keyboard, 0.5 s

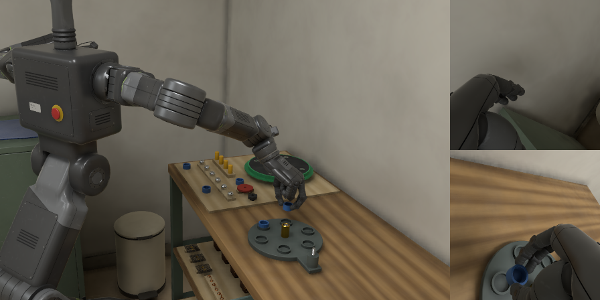R 189 587 1173, 0 100 1, 89 0 -46, 21, tips 15 29 124, 24 65 126, 6 63 124, -10 43 56, -22 42 51. L -588 443 1960, 0 100 0, -3 0 -100, 96, tips 15 12 123, 21 -106 124, 4 -106 125, -13 -107 122, -28 -104 102. Base. Camera 668, 1 35 94, 100 -3 0

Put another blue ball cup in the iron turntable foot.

R> w2 x15
